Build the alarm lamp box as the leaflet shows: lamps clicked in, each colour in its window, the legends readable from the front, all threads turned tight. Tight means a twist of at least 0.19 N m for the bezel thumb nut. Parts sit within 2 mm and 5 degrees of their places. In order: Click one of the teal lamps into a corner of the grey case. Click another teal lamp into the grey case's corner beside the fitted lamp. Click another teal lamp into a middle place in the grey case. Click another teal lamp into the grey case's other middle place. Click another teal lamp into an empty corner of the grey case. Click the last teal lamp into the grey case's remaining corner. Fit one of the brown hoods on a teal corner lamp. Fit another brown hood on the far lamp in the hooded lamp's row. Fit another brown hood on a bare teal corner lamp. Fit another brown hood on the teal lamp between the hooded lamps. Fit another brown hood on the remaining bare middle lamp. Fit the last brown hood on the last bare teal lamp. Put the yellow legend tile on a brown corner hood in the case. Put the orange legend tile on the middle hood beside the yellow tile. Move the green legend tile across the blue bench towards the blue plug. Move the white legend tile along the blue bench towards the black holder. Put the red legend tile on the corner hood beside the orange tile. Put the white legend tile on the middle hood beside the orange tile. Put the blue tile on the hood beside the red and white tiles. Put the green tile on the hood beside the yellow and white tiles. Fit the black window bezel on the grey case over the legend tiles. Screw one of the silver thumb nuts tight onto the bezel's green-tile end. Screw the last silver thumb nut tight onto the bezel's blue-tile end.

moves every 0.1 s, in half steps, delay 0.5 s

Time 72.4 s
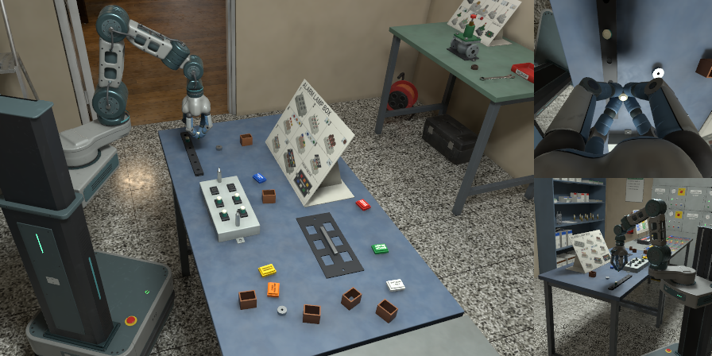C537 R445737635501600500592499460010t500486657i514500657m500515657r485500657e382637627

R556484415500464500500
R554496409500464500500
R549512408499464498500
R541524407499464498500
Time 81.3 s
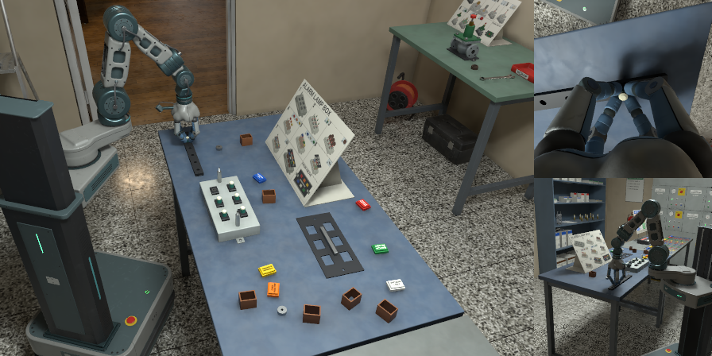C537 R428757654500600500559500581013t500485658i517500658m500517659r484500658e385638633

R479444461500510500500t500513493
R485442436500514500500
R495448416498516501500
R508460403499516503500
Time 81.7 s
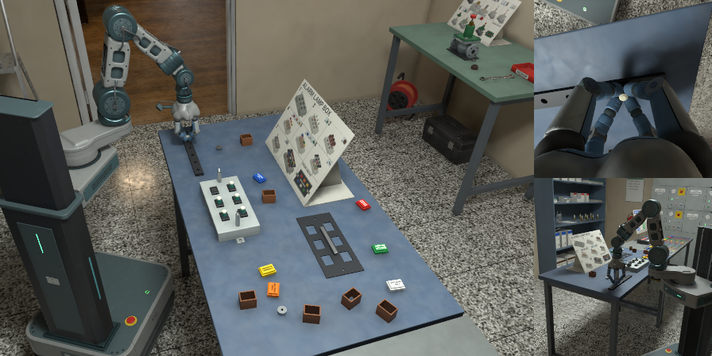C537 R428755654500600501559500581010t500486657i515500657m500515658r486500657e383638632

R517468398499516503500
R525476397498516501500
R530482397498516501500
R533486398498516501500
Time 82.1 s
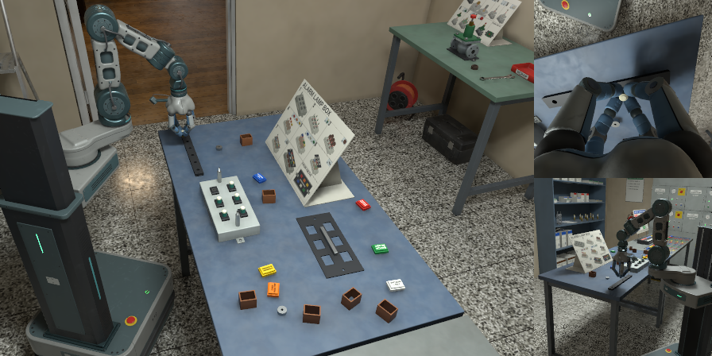C537 R425743642501600501566499575010t500486657i515500657m500515658r486500657e370636623

R535490398498516501500
R538494399500516500500
R539496401500516500500
R543500401500514500500
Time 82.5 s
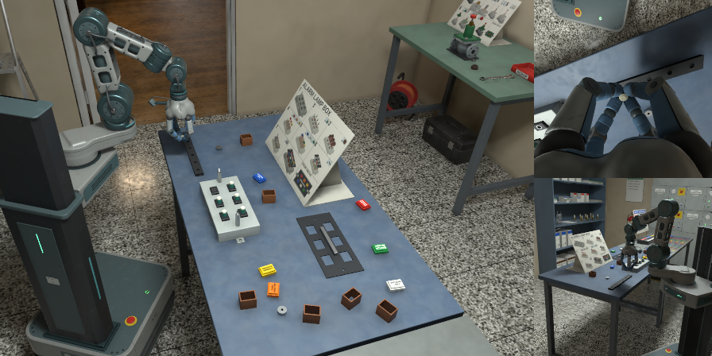C537 R430738621500600501574499567010t500486657i515500657m500515658r486500657e368636617

R547502404497514499500
R549506405497516499500
R553510408499516498500
R557518412499516498500
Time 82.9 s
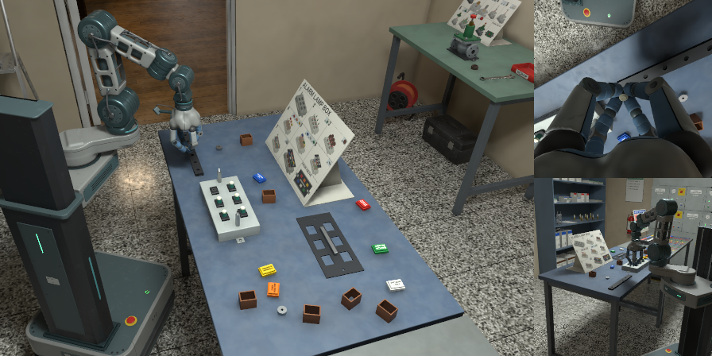C537 R438736600500600501581500558010t500486657i515500657m500515658r486500657e376636611

R560524422499516498500
R556526446499516498500
R547526468499514498500
R532520489499514498500
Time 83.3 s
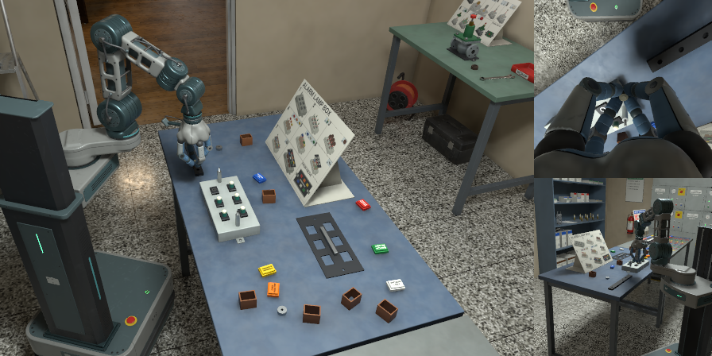C537 R449737580500600501587500549010t500486657i515500657m500515658r486500657e390636601

R520514499499514498500
R511506504499510498500
R504502503
hold
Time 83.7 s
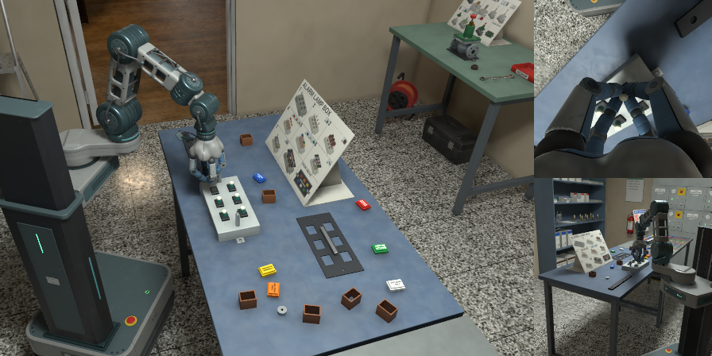C537 R460743567500600501592500539010t500486657i515500657m500515658r486500657e404640591

hold
hold
R497506499
R496510497499500503500
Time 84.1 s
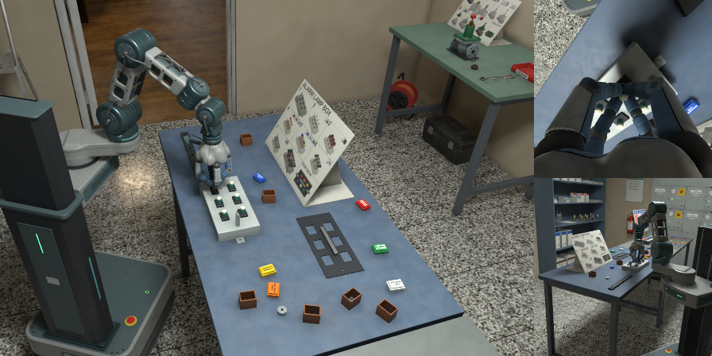C537 R463745567500600500595500532010t500486657i515500657m500515658r486500657e407641590

R498510496
R499508498
R500508500
R500508500i481500488m501477486r517500490
R500510500
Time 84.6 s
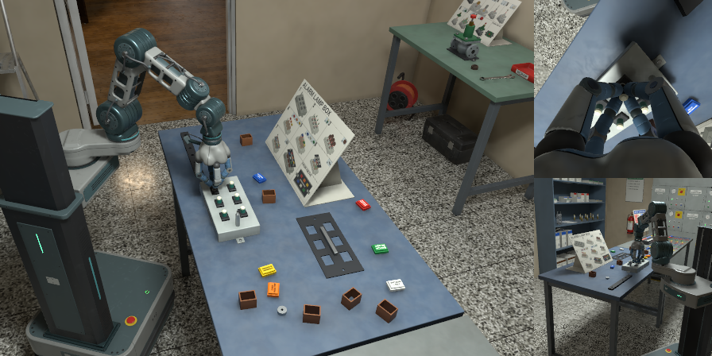C537 R463746567500600500595500532010t500486657i515500657m500515658r486500657e407641590

R500512500
hold
R500512500500500500500
hold
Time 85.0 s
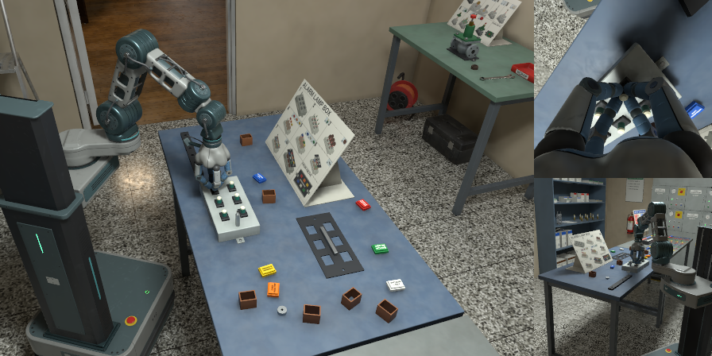C537 R463747567499600500595501532010t500486657i515500657m500515658r486500656e408642590

hold
R498508501t500512494m501477486r516501491
R500504500
hold
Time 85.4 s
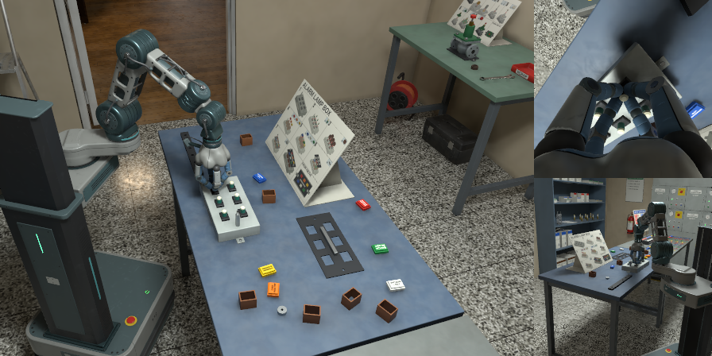C537 R463747567500600500595500532010t500487656i515500656m500515658r486500656e408642590

R503504501
R502504504
R500504504
R496500502
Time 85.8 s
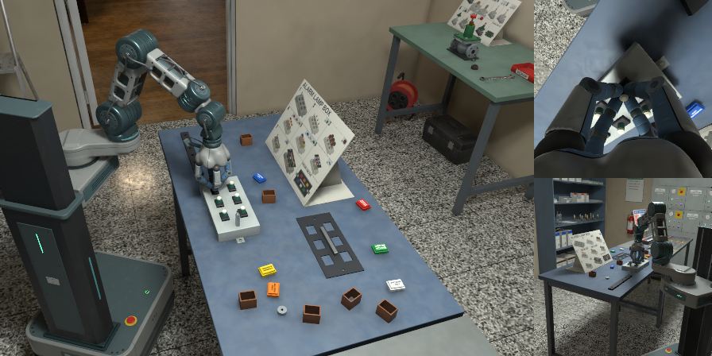C537 R463747567500600500595500532010t500487656i515500656m500515658r486500656e408642590

R496498500
R495500498
R496500497i481501489m501477485r516501491
R497500495
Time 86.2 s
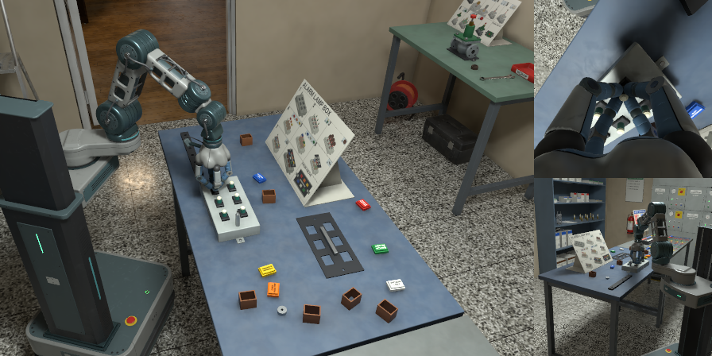C537 R463748567499600500595501532010t500486657i515500656m500515658r486500656e408642590

hold
R500500496
R503500496i481501489m501477486r516501491
R504500500
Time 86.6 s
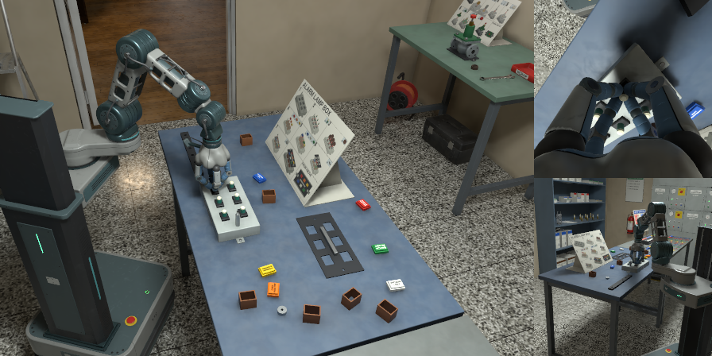C537 R463748567500600500595500532010t500486657i515500656m500515657r486500656e408642590

hold
R501500502i481501490m501477486r516501492
R498500501i481501490m501477486r516501492
R497504499i481501490m501477486r516501492
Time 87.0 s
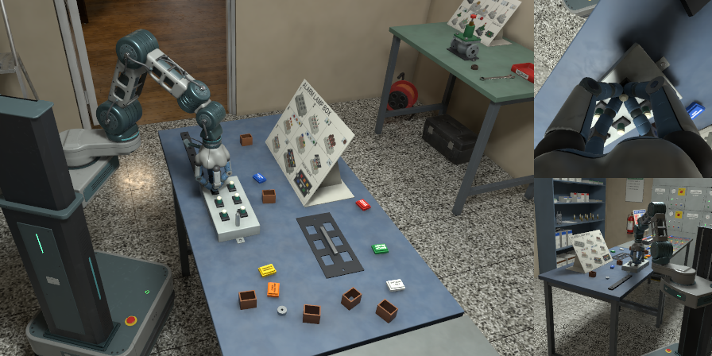C537 R463748567500600500595500533010t500486657i515500656m500515657r486500656e408642590

R497506499i481501489m501477486r516501491
R500506500i481501489m501476486r516501491
Ri481501489m501476486r516501491
Ri481501489m501477486r516501491
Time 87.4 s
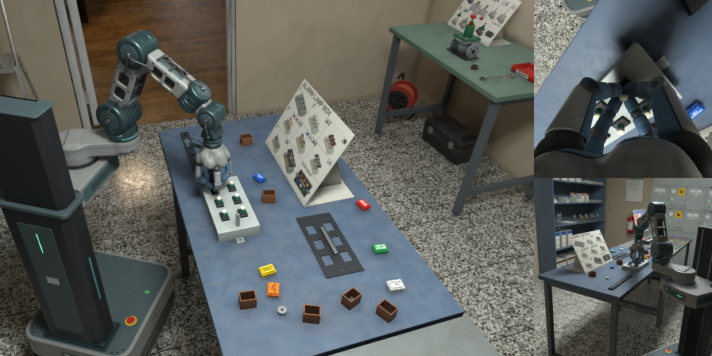C537 R463748567499600500595501532010t500486657i515500657m500515657r486500657e408642590

Ri481501489m501476486r516501491
Ri481501489m501476486r516501491
R500504500i481501489m501476486r516501491
R500510500i481501489m501476486r516501491
